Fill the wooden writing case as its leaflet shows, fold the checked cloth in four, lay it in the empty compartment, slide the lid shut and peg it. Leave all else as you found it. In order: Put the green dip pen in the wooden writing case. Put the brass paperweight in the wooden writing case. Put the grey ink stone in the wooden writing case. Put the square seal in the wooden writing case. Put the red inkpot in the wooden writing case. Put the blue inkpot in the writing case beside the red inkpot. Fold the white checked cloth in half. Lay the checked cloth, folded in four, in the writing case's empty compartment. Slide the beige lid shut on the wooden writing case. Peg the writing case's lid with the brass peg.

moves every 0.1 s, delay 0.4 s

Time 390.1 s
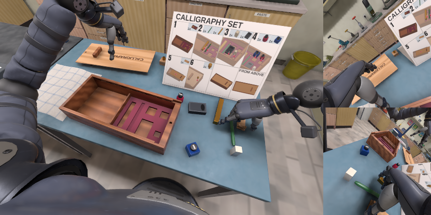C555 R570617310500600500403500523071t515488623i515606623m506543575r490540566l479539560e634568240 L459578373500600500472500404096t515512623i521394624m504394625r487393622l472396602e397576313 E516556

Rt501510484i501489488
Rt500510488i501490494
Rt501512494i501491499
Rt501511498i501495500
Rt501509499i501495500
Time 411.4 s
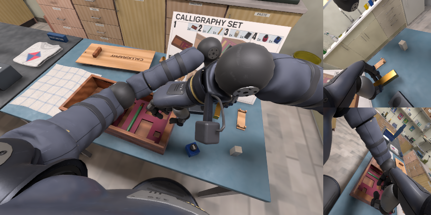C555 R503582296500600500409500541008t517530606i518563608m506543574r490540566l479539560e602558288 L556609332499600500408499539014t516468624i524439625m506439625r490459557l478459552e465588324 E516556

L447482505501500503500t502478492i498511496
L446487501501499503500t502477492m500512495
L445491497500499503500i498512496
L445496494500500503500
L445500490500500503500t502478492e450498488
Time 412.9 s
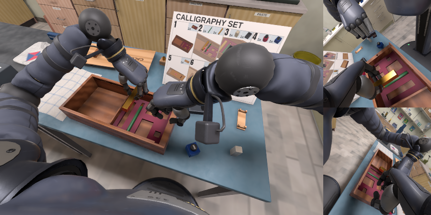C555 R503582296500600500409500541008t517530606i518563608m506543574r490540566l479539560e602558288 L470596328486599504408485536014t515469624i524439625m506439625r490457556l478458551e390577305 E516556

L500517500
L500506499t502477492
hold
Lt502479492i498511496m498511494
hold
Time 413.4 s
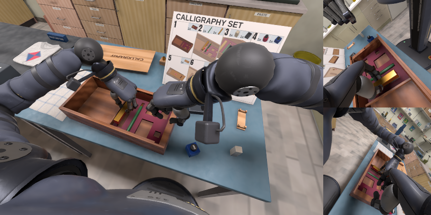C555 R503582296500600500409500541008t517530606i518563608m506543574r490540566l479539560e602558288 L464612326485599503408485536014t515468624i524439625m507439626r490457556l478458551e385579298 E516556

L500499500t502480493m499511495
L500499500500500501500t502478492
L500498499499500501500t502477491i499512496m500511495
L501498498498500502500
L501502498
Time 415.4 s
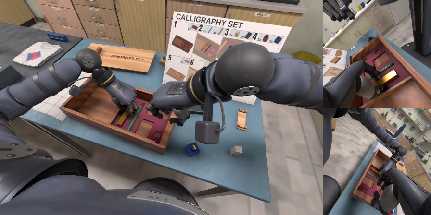C555 R503582296500600500409500541008t517530606i518563608m506543574r490540566l479539560e602558288 L465618327497600499407497536015t516469624i524439625m507439625r490457556l478458551e382580294 E516556

L501500499t501484495i498508497m499508496
L502500499t500494499i499503499m500503499
Lt500501500i500499500m500499500
Lt500501500i501497500m500497500
Lt500502499i501496500m500496500
Lt500502499i500496500m500496500
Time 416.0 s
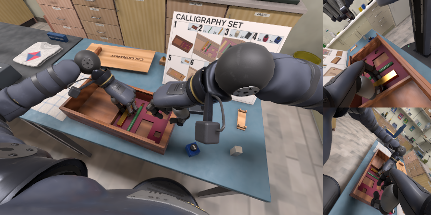C555 R503582296500600500409500541008t517530606i518563608m506543574r490540566l479539560e602558288 L465618326498600499407499536015t516469624i524439625m506439625r490457556l478458551e382579293 E516556

hold
Rt500499502i499503503m500500502
Rt501490511i499513513m499502516
Rt501477518i500529518m498515537 Lt501501500
Rt499465515i505536512m499547547
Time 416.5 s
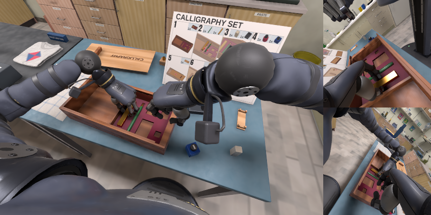C555 R503582296500600500409500541008t517530606i518563608m506543574r490540566l479539560e602558288 L465618326498600499407499536022t515473624i525436625m507436625r490457556l478458551e382580293 E516556

Rt498469506i506525503m501559534 Lt501502501
Rt497481499i506512498m502543513
Rt498491498i503505499m501524501
hold
Rm500505500
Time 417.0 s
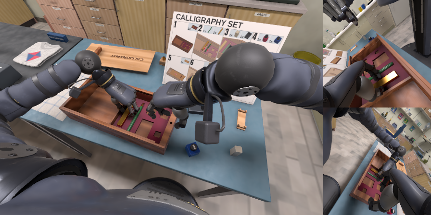C555 R503582296500600500409500541052t518508624i518592626m504558612r490540566l479539560e602558288 L465618326498600499407499536024t516473624i524434625m507434625r490457556l478458551e382580293 E516556

Rt500501500i500497501m500498500
R505504506500505500500t500509501i500486501m500489500 L500490500
R513509514500513500500t500516501i500485501m500488500 L500475500t501502500
R521515522500522500500t500515501i500488500m500488500 L500460500t499500500i500499500m500499500r500502502l500501502
R528519528500528500500t500512500i500490500m500488500 L500450500t499499500r500501504
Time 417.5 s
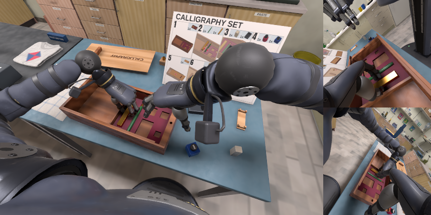C555 R503582296500600500409500541096t515488623i524606624m506606625r490540566l479539560e602558288 L465618326498600499407498536024t516473624i524434625m507434625r490457556l478458551e382580294 E516556

R530521532500531500500t500506500i500495500m500490500 L500445500t499498500r500502507l501502506
R530522533500531500500t500505500i500496500m500495500 L501444500l500501503
R530522533501531499500t500503500i500500499 L500445500r500500504
R530522533501531499500t500510500i500496500m500497500r500500498l500500499 L500445500r500500502l501501503
R530522533500532500500t500501500i500499500m500499500r499500500l501500500 L500444500r500500502
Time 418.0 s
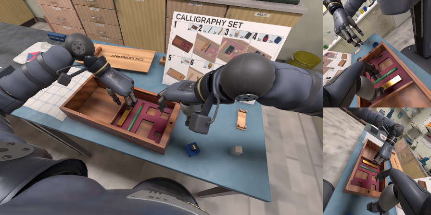C555 R513589307500600499429500571066t515506624i524586626m506588625r490540566l479539560e609562282 L465599326498600499407499536026t516474624i524434625m507434625r490458559l478459553e383575299 E516556

R530522533500531500500m500499500r500500501 L500444500
R528521530501529499500r500500501e497508500 L501445500r500500502l500500502e512470521
R525520527501526499500e496507502 L501445500r500501501l500500501e507460515
R516520518500518499500e496509501 L498444499500498500500e507461513
R507520508500508500500e497510499 L497444499500495499500e507462509
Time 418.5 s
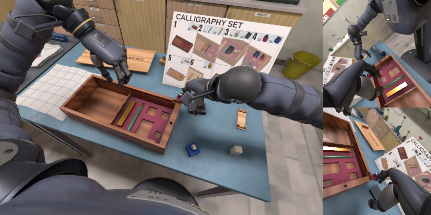C555 R528600323499600500475500597054t515514624i524583625m506584625r490540565l479539559e612567279 L465572326498600499407499536025t516473624i524433625m507433625r490459564l479461558e389569308 E516556

R502514502 L494447498501486499500e500464500
L489450496501475499500e495468494
R499500499 L487458496501474499500e494474492
L490469497501479499500e494480492
L495483499501487500500e496487494
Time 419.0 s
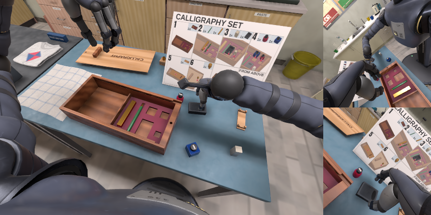C555 R539611335500600500513500599058t515510624i524583625m506584625r490540566l479539560e610572278 L464542326498600498406499533025t516473624i524433625m507433625r490460566l479461560e395550317 E516556

L499494500
hold
L500500500
hold
R500506500
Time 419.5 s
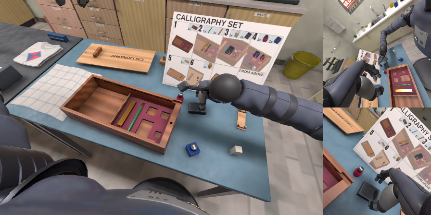C555 R539613335500600500513500599058t515510624i524583625m506584625r490540566l479539560e610573278 L460522325500600500400500496025t516473624i524433625m507433625r490460566l479461560e393537314 E516556

R499515499
R499520499
R500519500
R500512500
hold
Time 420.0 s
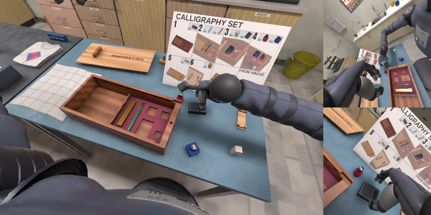C555 R539614335500600500513500599058t515510624i524583625m506584625r490540566l479539560e610573278 L460522325500600500400500495025t516473624i524433625m507433625r490460566l479461560e392537313 E516556

R500500500500500499500
hold
Rt500502500i500498500m500498500
Rt500505500i500495500m500495500
hold
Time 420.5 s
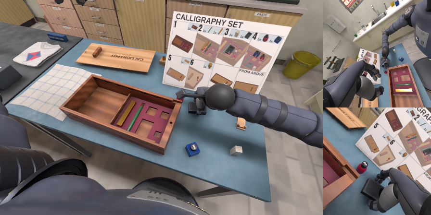C555 R538621335500600500513500599058t515510624i524583625m506584625r490540566l479539560e609577277 L460522325500600500400500496025t516473624i524433625m507433625r490460566l479461560e392537313 E516556

Rt500505500i500495500m500495500
Rt500504500i500495500m500495500
Rt500504500i500495500m500495500
Rt500510499m500495499r500500499l500500499
Rt502528493i499488497m500488496r500500497l500500498
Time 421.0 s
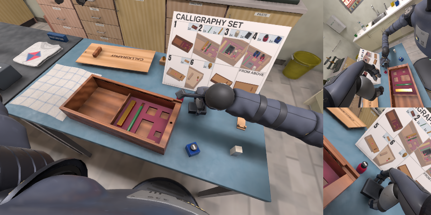C555 R538621335501600500513500599051t515514624i524579625m506580625r490540566l479539560e609577277 L460522325500600500400500496025t516473624i524433625m507433625r490460566l479461560e392537313 E516556

Rt504542486i498481495m500481493l500500497
Rt504538488i498482496m500483494r500500497
Rt503535489i498481496m499482494r500500497l501500497
Rt502531491i498484497m499484495r500500497
Rt502525494i499486498m500487497r500500497l501501498
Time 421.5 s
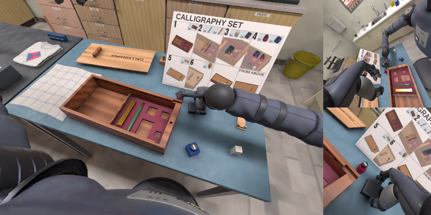C555 R538621335501600500513500599043t515518624i524576625m506576625r490540564l479539557e609577277 L460522325500600500400500496025t516473624i524433625m507433625r490460566l479461560e392537313 E516556

Rt501519496i499489498m500490497r500500497l500500498
R500490500t501514498i500492499m500492498l500500498
R500477500t500512498i499493499m500493498r500501497l500500498
R500463500t500511498i499494499l500501498e501480507
R499453499t501514498i499493499e501474509
R490452495501494500500t501519497i499491499m500491498r499501499l500501499e498475510
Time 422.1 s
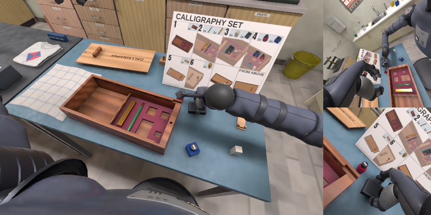C555 R538621335501600500513500599044t515518624i524576625m506576625r490540560l479540554e609577277 L460522325500600500400500496025t516473624i524433625m507433625r490460566l479461560e392537313 E516556

R479457490501485500500t502524495i499488498m500489497l500501499e496479510
R468472485501478499500r499502499e494486510
R460489482502472499500
R456501480502470499500t501522495i499489498l500501500
R456506480502469500500
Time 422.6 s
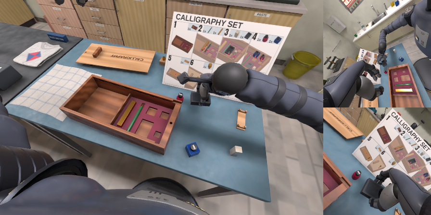C555 R537602334500600501510499600044t515517624i524576625m506576625r490541557l479541552e609568281 L460522325500600500400500496025t516473624i524433625m507433625r490460566l479461560e392537313 E516556

R456507480502469500500
R457507480502469501500t501521496m499490497
R456507479502469501500
R456507480502469501500e482503511
R457508480502470501500t502520496i499490498
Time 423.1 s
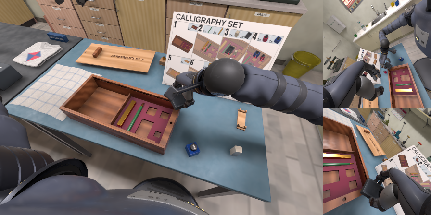C555 R516596325501600504460496592044t515517624i524576625m507576625r490543556l478542551e604565286 L460522325500600500400500496025t516473624i524433625m507433625r490460566l479461560e392537313 E516556

R458510481502470501500
R469517486501478501500
R486526494501490501500t501521496
R497528498
R501524500500500501500
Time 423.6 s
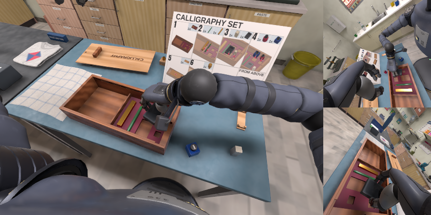C555 R492600314497600508416493554044t515517624i524576625m506576625r490543556l478542551e593568292 L460522325500600500400500496025t516473624i524433625m507433625r490460566l479461560e392537313 E516556

R501515500
hold
hold
hold
hold
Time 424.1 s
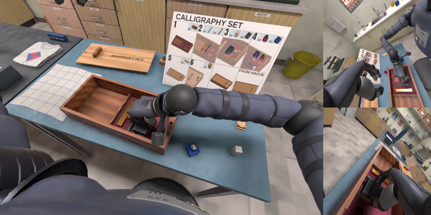C555 R483613310494599508407492536044t516517624i524576625m506576625r490543556l478542551e588575292 L460522325500600500400500496025t516473624i524433625m507433625r490460566l479461560e392537313 E516556

hold
R500502500
R499504499
R500505499
R500504499
R501503498
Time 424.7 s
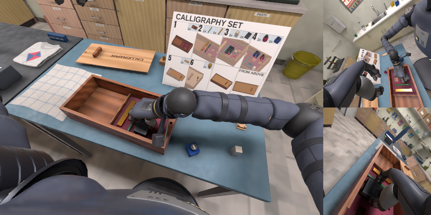C555 R483614310494599508407491536044t516517624i524576625m506576625r490543556l478542551e588576292 L460522325500600500400500496025t516473624i524433625m507433625r490460566l479461560e392537313 E516556

R501502497499499500500
R501501497498499499500
R500501499497500497500
R500501500496500496500
R500502500495500497500
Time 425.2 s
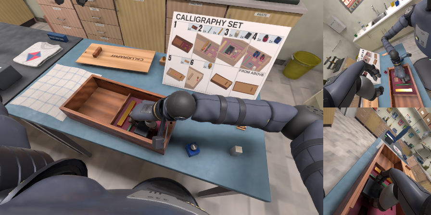C555 R483617309494600508407492535044t516517624i524576625m506576625r490543556l478542551e589578291 L460522325500600500400500496025t516473624i524433625m507433625r490460566l479461560e392537313 E516556

R499503500496500498500
R499503501498500498500
R500503501499500499500
R500502501
R500501501
